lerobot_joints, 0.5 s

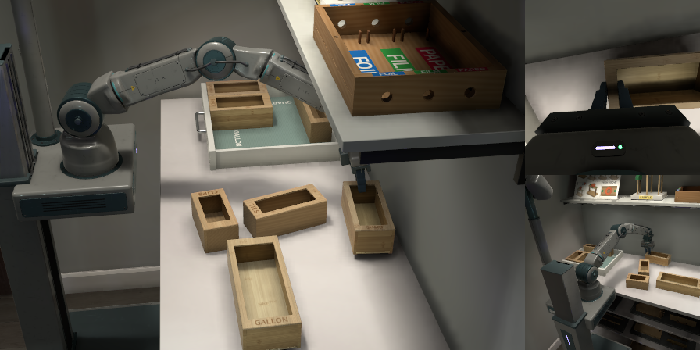R joints 7 62 -16 53 19 58 -18, 763 -173 84, 17 -1 -99, -8 -100 0, 18. Torso joints 572. Base. Camera 311 -1648 1081, 11 84 -54, 99 -13 0
{"j1.pos": 7.4, "j2.pos": 62.0, "j3.pos": -16.5, "j4.pos": 52.8, "j5.pos": 19.4, "j6.pos": 57.7, "j7.pos": -18.4, "grip.pos": 17, "t1.pos": 571.6, "forward.pos": 0.0, "left.pos": 0.0, "turn_left.pos": 0.0}

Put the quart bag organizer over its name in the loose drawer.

{"j1.pos": 5.1, "j2.pos": 48.6, "j3.pos": -13.5, "j4.pos": 65.1, "j5.pos": 16.7, "j6.pos": 58.9, "j7.pos": -32.6, "grip.pos": 0, "t1.pos": 571.8, "forward.pos": -0.1, "left.pos": 0.0, "turn_left.pos": 0.0}
